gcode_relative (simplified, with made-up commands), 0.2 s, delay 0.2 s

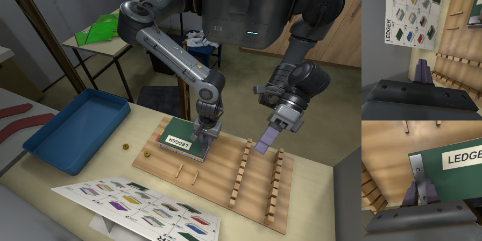R 417 14 62, 0 0 -100, 0 -100 0, 23. L 506 196 261, 72 -25 -65, -67 0 -74, 0. Base. Camera 817 141 704, -55 -33 -77, -43 90 -7

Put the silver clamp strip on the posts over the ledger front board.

T1 G91 G1 X0.0 Y0.0 Z0.0 A0.0 B0.0 C0.0 S38.1
T2 G91 G1 X0.0 Y0.0 Z0.0 A0.0 B0.0 C0.0 S0.1
